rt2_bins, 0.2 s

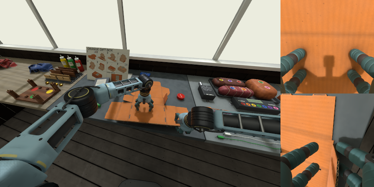R 424 -189 52, 41 0 -91, -91 -10 -41, 25, tips 19 -20 131, 19 21 132, -19 21 131, -19 -21 131. L 548 22 17, 0 0 -100, 0 -100 0, 65, tips 19 41 131, 19 -40 131, -19 -42 131, -19 41 131. Base. Head 6 43. Camera 131 7 537, 73 7 -68, 10 -99 0

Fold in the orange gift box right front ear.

0 134 128 132 123 122 139 198 128 128 128 128 128 128 128 128 128 128 128 128 128 128 128 128 128 128 105 128 128 128 128 128 128 128 128 128 128 128 128 128 128 128 128 128
